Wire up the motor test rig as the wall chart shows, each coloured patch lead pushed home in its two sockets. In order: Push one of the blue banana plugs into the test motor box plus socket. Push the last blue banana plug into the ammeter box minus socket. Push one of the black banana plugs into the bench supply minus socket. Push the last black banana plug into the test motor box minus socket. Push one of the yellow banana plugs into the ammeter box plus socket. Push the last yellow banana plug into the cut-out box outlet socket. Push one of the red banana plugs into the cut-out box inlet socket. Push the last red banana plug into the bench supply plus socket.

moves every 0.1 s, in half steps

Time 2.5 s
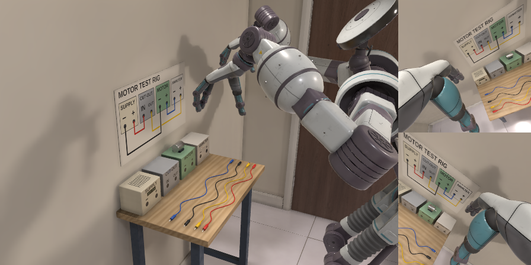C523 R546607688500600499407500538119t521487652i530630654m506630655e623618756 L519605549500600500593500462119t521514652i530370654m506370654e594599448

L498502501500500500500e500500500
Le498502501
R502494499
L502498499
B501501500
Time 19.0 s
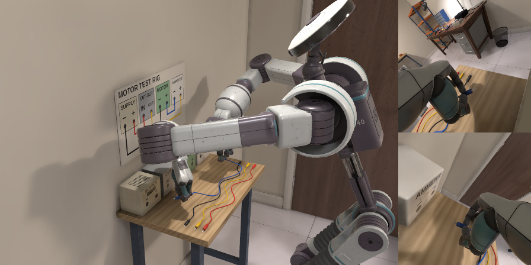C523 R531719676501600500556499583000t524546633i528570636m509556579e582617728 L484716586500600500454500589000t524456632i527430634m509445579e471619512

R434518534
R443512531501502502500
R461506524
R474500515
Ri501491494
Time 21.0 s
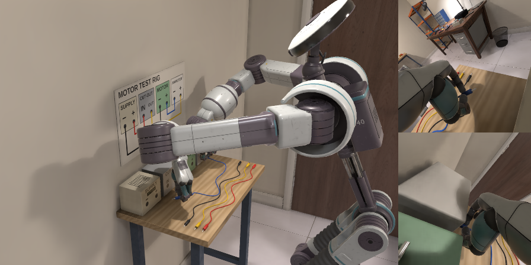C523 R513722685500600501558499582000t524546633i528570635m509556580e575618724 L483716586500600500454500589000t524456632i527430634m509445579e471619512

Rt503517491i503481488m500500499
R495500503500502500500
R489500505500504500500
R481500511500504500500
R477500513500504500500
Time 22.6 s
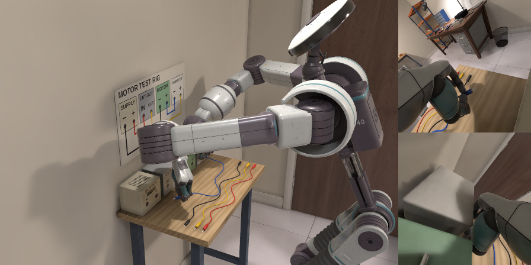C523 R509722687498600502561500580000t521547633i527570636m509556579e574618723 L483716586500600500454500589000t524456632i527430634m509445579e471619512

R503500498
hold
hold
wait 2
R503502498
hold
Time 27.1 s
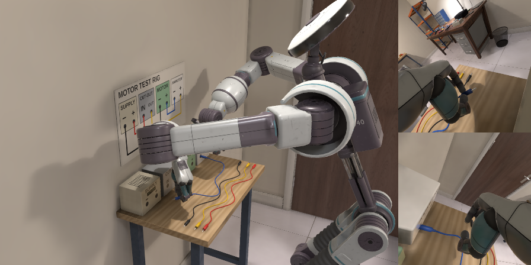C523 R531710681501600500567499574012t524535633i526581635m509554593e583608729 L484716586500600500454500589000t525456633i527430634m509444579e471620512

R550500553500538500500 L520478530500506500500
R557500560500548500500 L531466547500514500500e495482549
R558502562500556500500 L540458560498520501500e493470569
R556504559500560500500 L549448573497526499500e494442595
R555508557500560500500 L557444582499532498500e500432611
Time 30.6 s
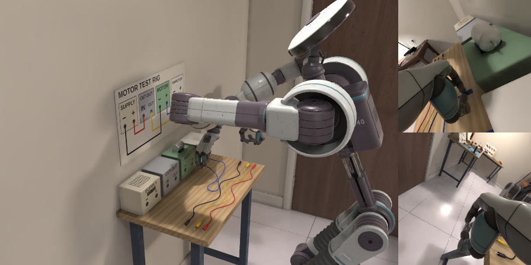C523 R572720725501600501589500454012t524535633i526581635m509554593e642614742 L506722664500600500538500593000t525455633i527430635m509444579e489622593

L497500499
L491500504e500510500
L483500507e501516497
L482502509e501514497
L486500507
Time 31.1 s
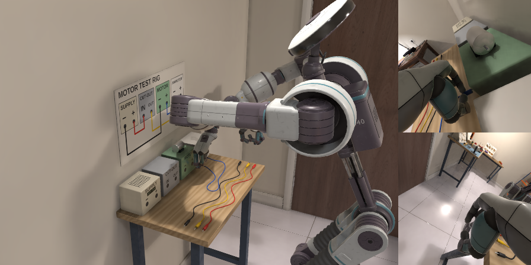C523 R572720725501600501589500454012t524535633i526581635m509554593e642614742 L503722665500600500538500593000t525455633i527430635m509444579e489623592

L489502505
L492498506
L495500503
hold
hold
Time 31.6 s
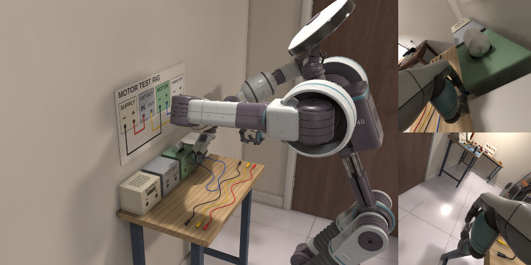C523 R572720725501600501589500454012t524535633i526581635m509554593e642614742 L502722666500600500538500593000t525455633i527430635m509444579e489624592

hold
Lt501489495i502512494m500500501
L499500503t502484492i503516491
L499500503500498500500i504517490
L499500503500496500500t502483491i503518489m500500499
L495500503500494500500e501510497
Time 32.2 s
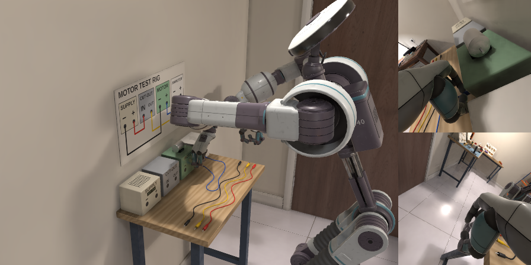C523 R572720725501600501589500454012t524535633i526581635m509554593e642614742 L502722666499600500536500593000t524454633i527430635m509444580e490624593

L490500507500492500500t503483491e501520497
L481500511500490500500e503524498
L477500513500490500500e504526499
L473498513e504522499
L476502511500496500500e503520501
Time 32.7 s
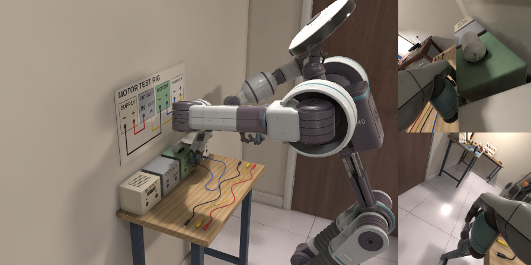C523 R573720724500600501589500454012t524535633i526581635m509554593e642614742 L499722668500600500530500596000t522453632i528429636m509444579e490630592

L479502509e503510501
L482502509e502504503
hold
hold
L489500505
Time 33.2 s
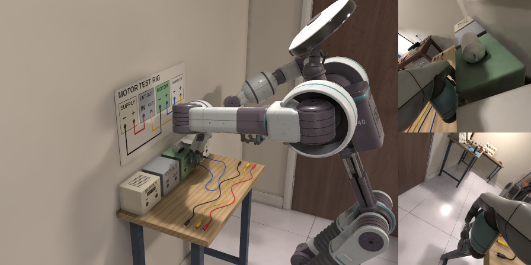C523 R573720724500600501589500454012t524535633i526581635m509554593e642614742 L498722668498600501529500596000t520453632i528429636m509444579e490631592

L494500502e501486504
L500502500e501486504
L503502498
hold
hold
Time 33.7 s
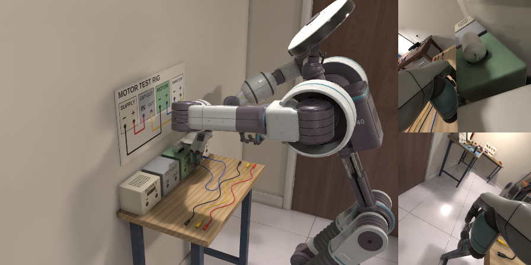C523 R572720725501600501589500454012t524535633i526581635m509554593e642614742 L499722668498600500529500596000t522453633i529430636m509444579e490629592

hold
L502500499499500498500
L500500500t502491496i501510495
L498502501t499500500i500501500
Lt500501500i500499500
hold
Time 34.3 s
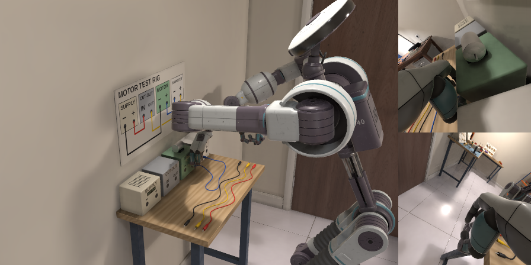C523 R572720725501600501589500454012t524535633i526581635m509554593e642614742 L499722668499600500529500596000t521454633i529429636m509444579e490629592

L502496499t501501500i500499500
L505486497t500502500i500499500e497480502
L516474492t500506500i499495499m500500501e495458503
L530462484t501508500i498492499m500501506e494446502
L547458476t502507500i498493499m500500507e494436502
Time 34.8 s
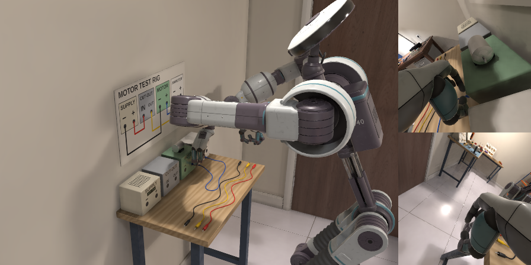C523 R572720725501600501589500454012t524535633i526581635m509554593e642614742 L502717666499600500529500596005t522460633i528423635m509445581e489622592

L562462466m500500507e493446497
L563474465m500500507e494468494
L554484469m500501506
L537492480m500501504
L518496491t500501500m500501502
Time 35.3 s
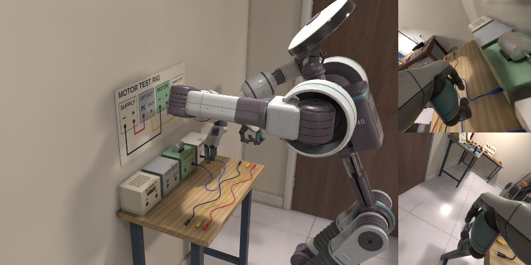C523 R572720725501600501589500454012t524535633i526581635m509554593e642614742 L516711659499600501529500596011t524464633i526419635m509446592e488614591

Lm500500501
Lm500500501
hold
R496498491 L496500491499498498500
R488494474 L492500474500492500500
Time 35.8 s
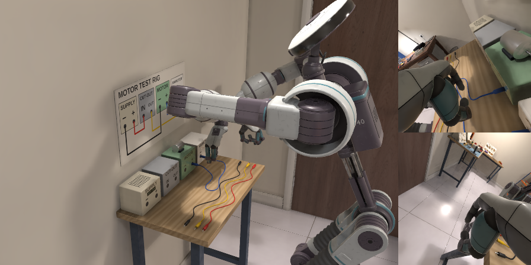C523 R572720724500600501589500454012t524535633i526581635m509554593e642614742 L516710658499600500528500596011t524464633i526419635m509446593e487614591

R477488458500502500500 L485500452500486500500
R467484440 L480500434500480500500
R460486426500504500500 L473500417500470500500
R453488409500504500500e444500499 L470500402499458498500
R449496402498506501500e433500497 L467502392499450498500e458482401
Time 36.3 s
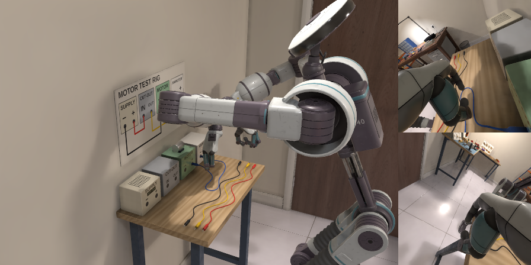C523 R564717708500600501588500452012t524535633i526581635m509554593e632614742 L511710640499600500506500600011t524464633i526419635m509446593e478615573

R446504401498506501500 L466502388499444498500e462464396
R454512413 L467502390499440498500e465476384
R463514426498502501500 L468506391499438498500e470498369
R471512445498502501500 L467512392499438498500e477508364
R478510460 L467516392499438498500e485526351
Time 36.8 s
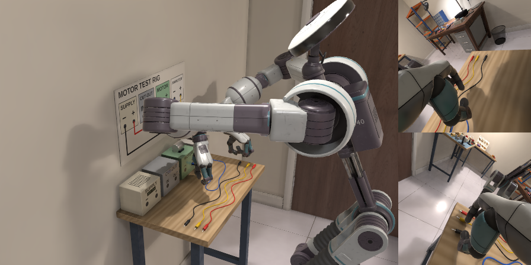C523 R552720686500600501586501449012t524535633i526581635m509554593e615616739 L503712611499600500454499589011t524464633i526419635m509446593e470611542

R489506476 L465518391499440498500
R495502489 L466522388499442498500
L468522391499446498500
L470522395499454498500
L473518405499464498500
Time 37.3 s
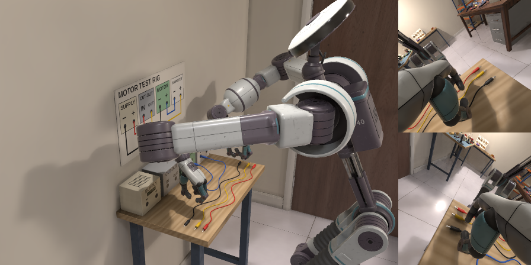C523 R551720683500600501586501449012t524535633i526581635m509554593e612617739 L495718582500600499417500556011t524464633i526419635m509446593e472616503

L477516422500474500500e523498412
L481512443500486500500
L487508458500494500500
L493506476
L498502489
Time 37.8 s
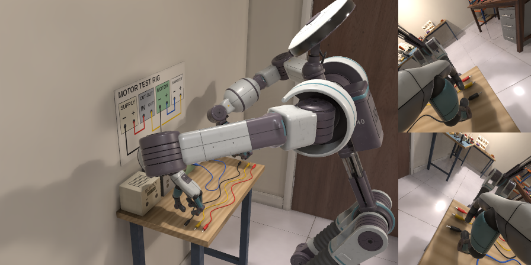C523 R551720683500600501586501449012t524535633i526581635m509554593e612617739 L490721567500600500410500544011t524464633i526419635m509446593e477616487

L499500498
hold
hold
R502512503500492500500t500501500 L500512500500498500500t501500500
R506524506499486498500t500503499i500497499m500500499 L501524497500496500500t501497499i500503499m500500498
R508534504499484498500t500501500i500499500m499500500 L501534497t500499500i499500500m500499500
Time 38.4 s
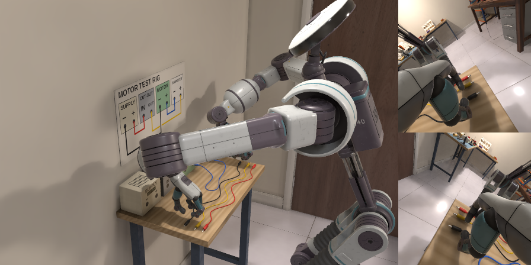C523 R551722684500600500588500452011t524536633i526580635m509554593e611618738 L490722567500600499410500544011t524464633i526419635m509446593e477617487

R505536504500486500500t500503499i500498499m500500499 L499536498500498500500t500497499i500502499m500500499
R504532502t501505499i501496499m500500496 L501530497t500496499i500504499m500500496
R501522502t500499501i500500501m500500501 L501520497t501495499i501505499
R491510504t500498501m500500502 L494510502t500502501i500498501m500500502
R484506506 L487506506m500500503
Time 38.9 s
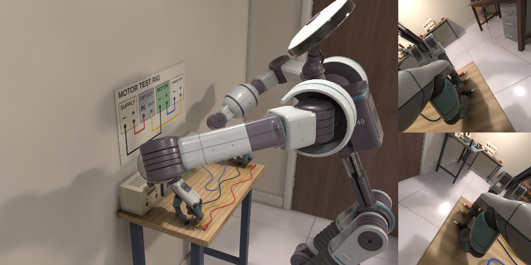C523 R552729685500600500591500459008t524538633i526578635m508554592e609621738 L490730567500600499410500543004t525459632i527424634m509446589e477620488

R486512504i500502500 L489510505i499497501m500500504
R495516503i500501500 L495516503
R501512502 L500512500m500500501
Le498496504
Lt500500501i500499502
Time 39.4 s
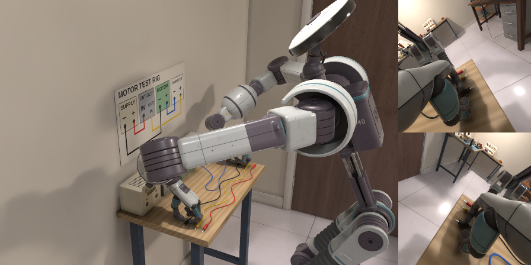C523 R550731685500600500591500459009t524537633i527579634m508554593e607622737 L489731567500600499410500543009t524463633i526421634m509446593e476621490

Ri499501502
Rt500501501i499500502 Lt500499501i500500502
Rt500504501i500497502 Lt500496500i500503501
Li500504501
Rt500504500i500496501 Lt500496500i500504501
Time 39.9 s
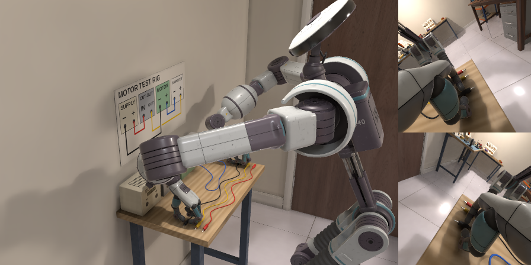C523 R550731685500600500591500459005t524540633i526577635m508554593e607622737 L489731567500600499410500543005t524460633i527424634m509446593e476621490

R497508502t500503500i500496501 Li500503501
Ri500496501 Li500503501
Rt500503500i500496501 Lt499497500i500503501
Rt500503500i500501501 Li500503501
Rt500500499i500500501 Lt500501500i500499501
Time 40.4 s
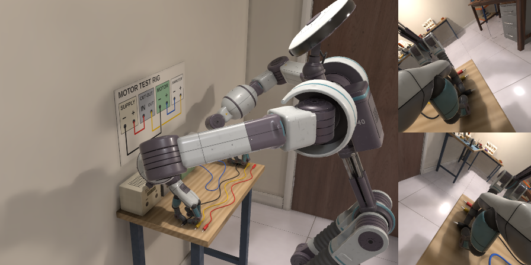C523 R550731685500600500591500459000t524543633i527572634m508554593e607622737 L489731567500600499410500543000t524457633i527428634m509446593e476620490

Rt501503498i501497499m500500497 Lt501499499i500501500m500500499
Rt501506497i501494498m500499496 Lt501496498i501504499m500501496
Rm500500496 Lt501493497i501506498
Rt501507497i501494498m500500496 Lm500500496
Rm500500496 Lt501493498i501506498m500500496
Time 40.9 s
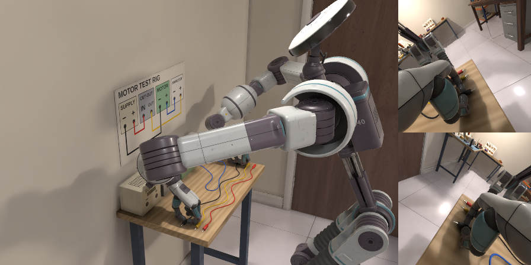C523 R550731685501600500591500459000t524545632i527571634m508554588e607622737 L489731567500600499410500543000t524456632i527429634m509446589e476621490

R498500501m500500496 L497498502m500500496
R499492503t501506498i501493498m500500496 L497488502m500500496
R498476501m500500496 L498470501500502500500i501507497m500500496
R498460497500498500500 L501456497500508500500t501493497m500500496
R492444484500488500500t501508497i501493497m500501497 L501460497500530500500
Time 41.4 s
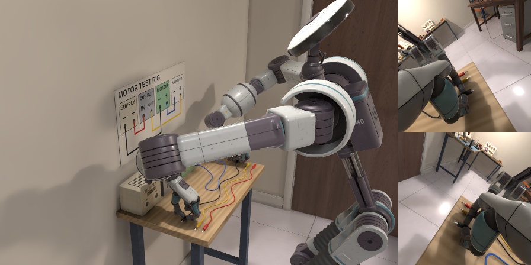C523 R550727685500600500591500459000t524544633i528570634m509554581e608621738 L488726567500600499411500545000t524455633i527429634m509446582e476618489

R482440469500476500500e464470493 L499476498500552500500i501507497m500499497
R463454445500462500500e426476480 L498488501500566500500e485482546
R450474425500450500500e396488466 L496492501498568501500e485480546
R444488417501446497500e381498455 L496490501498568501500e487480542
R448494419501450497500e386502449 L499492498498568501500e490484536
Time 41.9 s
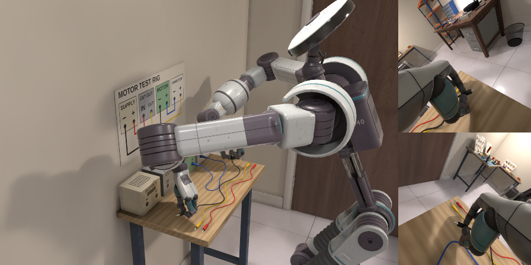C523 R540717670500600500600500494000t524545633i527570635m509555579e589616731 L488721567500600500447500585000t524455633i527429634m509445579e473613497

R455496429500462500500e408502453 L497488499500568500500e494480531
R464498442501476502500 L500490500498568501500e493480526
R475500459501488502500 L498490501498566501500e494480521
R481500472 L496490501498566501500e496476512
R490498485 L493490500500568500500e499474510
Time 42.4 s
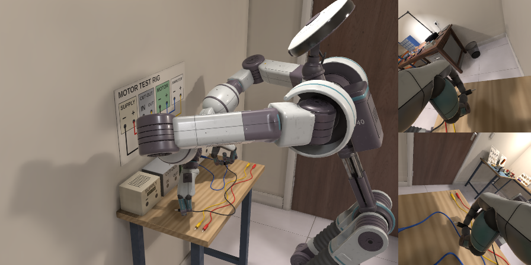C523 R531716656500600501599500514000t524545633i527570635m509555579e572617722 L487718567500600500505500600000t524455633i527429635m509445579e472608502

L490488499500564500500
L482490498499540503500
L473490496499516503500
L481496496
hold
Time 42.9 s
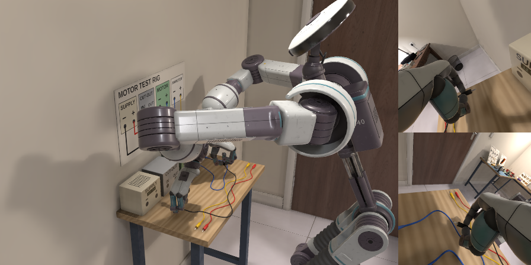C523 R531716656500600501599500514000t524545633i527570635m509555579e572617722 L482716566500600499535501594000t524455633i527429635m509445579e473603501

hold
hold
L485506510
L466516521
L445524532500498500500
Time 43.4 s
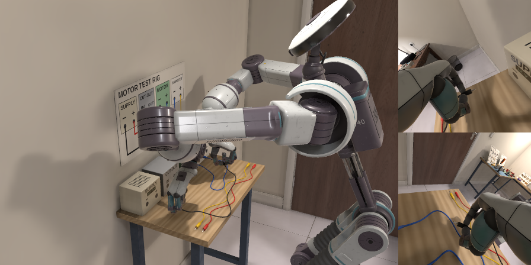C523 R531716656500600501599500514000t524545633i527570635m509555579e572617722 L479717568499600499535501594000t524455633i527429635m509445579e472604503

R498502501 L433526537503496501500
L434520534503496501500e495506532
L442512529
L458504521
L474502512
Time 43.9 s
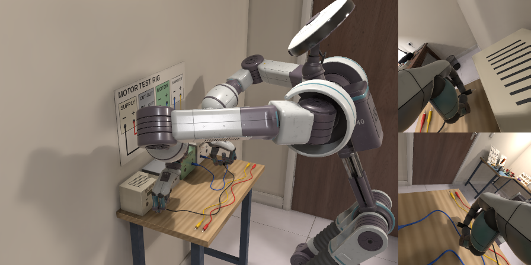C523 R531716656500600501599500514000t524545633i527570635m509555579e572617722 L464722576500600500533500595000t524455633i527429635m509445579e471606509

L486500504
hold
hold
hold
L492500506
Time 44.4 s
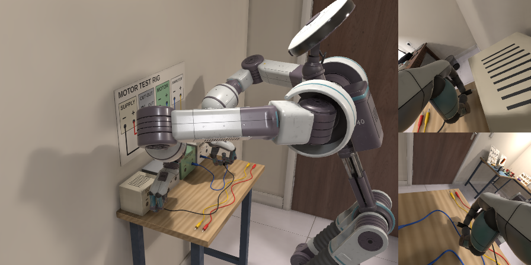C523 R531716656500600501599500514000t524545633i527570635m509555579e572617722 L462722577499600500533500594000t524455633i527429635m509445579e471606510

L482502512
L479502512
L484502508
L489500505
L493500504
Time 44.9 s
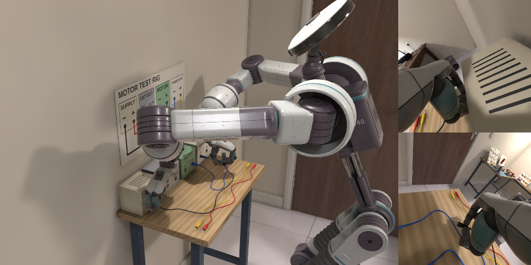C523 R531716656500600501599500514000t524545633i527570635m509555579e572617722 L458722579499600500533500594000t524455633i527429635m509445579e470606512

L495500503
L498500501
hold
hold
Lt502488495i502512494m500499500
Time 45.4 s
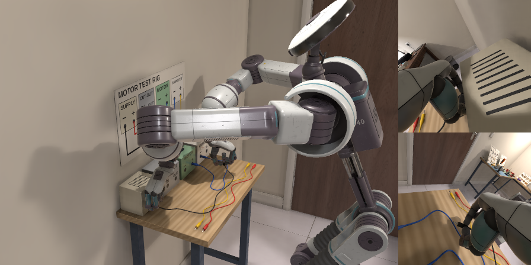C523 R531716656500600501599500514000t524545633i527570635m509555579e572617722 L457722579499600500533500594000t524455633i527429635m509445579e470606512

Lt503483491i504516490
Li504517490
L498500501500498500500t503482491
L495500503
L489500505500496500500
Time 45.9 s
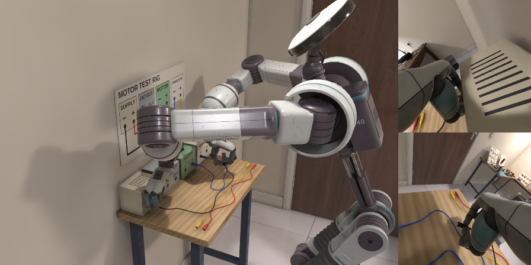C523 R531716656500600501599500514000t524545633i527570635m509555579e572617722 L457722580499600500532500595000t524454632i527429635m509444579e470607512

L482500509500496500500
L477500513500496500500
L476500514
L476500514t504484492i504518489m500500499
L479500512t504483491
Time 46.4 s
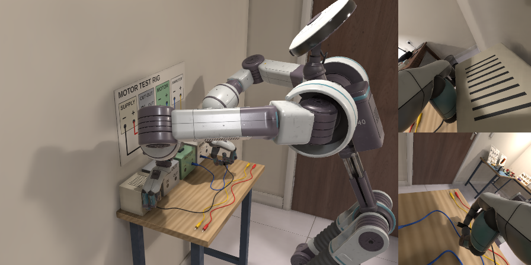C523 R532715655500600501599500514000t524545633i527570635m509555579e572617722 L454722581498600501530500595000t522453632i527429635m509444579e470607514

hold
L482500509
hold
hold
L490500507
L495500503
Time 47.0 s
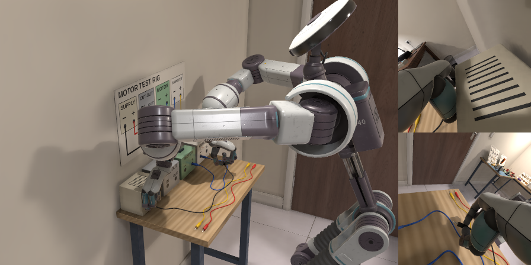C523 R531715655500600501599500514000t524545633i527570635m509555579e572617722 L453722581496600501530500595000t521453632i527429635m509444578e470607513

L501500502
L504500499
Rt501507497i501492496m500501499 L504500499
Le499496506
hold
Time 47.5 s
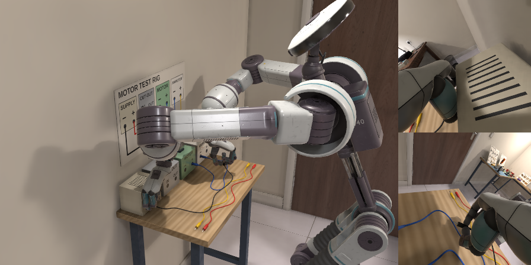C523 R531716656500600501599500514000t524545633i527570635m509556579e572617722 L454722581498600501530500595000t523453632i527429635m509444578e470607513

L503500501498498497500
hold
hold
Lt502489495i502512494
L500500500t500497499i500503499
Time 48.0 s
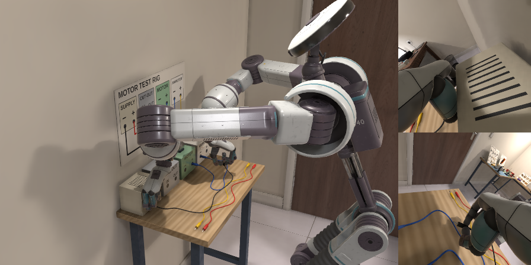C523 R531716656500600501599500514000t524545633i527570635m509556579e572617722 L454722581498600501530500595000t523453632i527429635m509444578e470607514

Lt500501500i500499500
hold
L506492498t500501500i500499500
L511482495t500501500i500499500
L523466487t500504500i499497500
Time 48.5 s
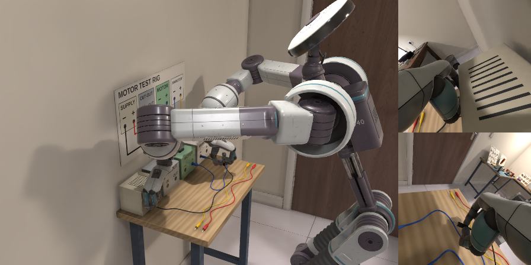C523 R531716656500600501599500514000t524545633i527570635m509556579e572617722 L455720580499600500530500596000t523455632i527427636m509444578e470606513

L535458481t501508500i499493499m500501505
L553460472t501508500i499493499m500501507
L565470464t501506501m500499509e507478464
L560480467i500498500m500500508
L547488476m500500506
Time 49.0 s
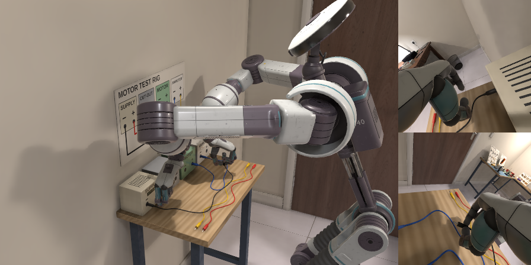C523 R531716656500600501599500514000t524545633i527570635m509556579e572617722 L469711573499600501529500596011t524464633i526420635m509445588e472600504

L526496485m500501504
hold
hold
Lm500500501
L503500501500496500500
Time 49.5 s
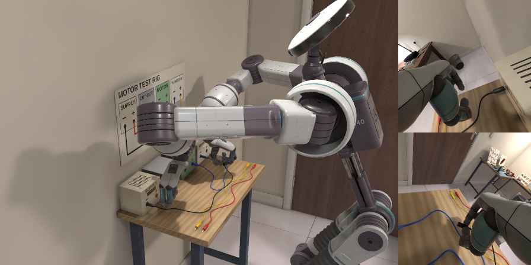C523 R531716656500600501599500514000t524545633i527570635m509556579e572617722 L472711571499600500529500596011t524465633i526419635m509446592e472600502

L517500489500480500500
R498500497500498500500 L530502477500460500500
R490500485500482500500 L536504471500444500500
R483500471500462500500 L534506472499436498500e504518478
R477500462500448500500 L532506472499432498500e507518474
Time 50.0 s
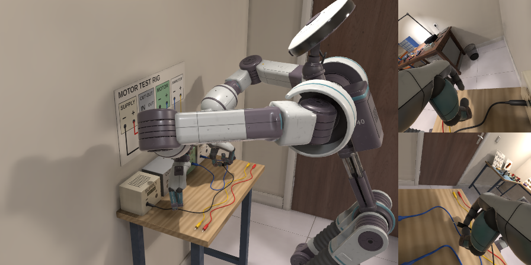C523 R529716653500600500596500527000t524545633i527570635m509556579e567617719 L479711566499600500492500600012t524465633i526419635m509446593e473604498

R476500463500442500500 L529508476499432498500e508518466
R478500467500440500500 L530512477501432497500e511520459
R479498466500440500500 L529512478501432497500
R479500461500444500500 L530516477501432497500
R476500461501450502500 L531518474502434499500
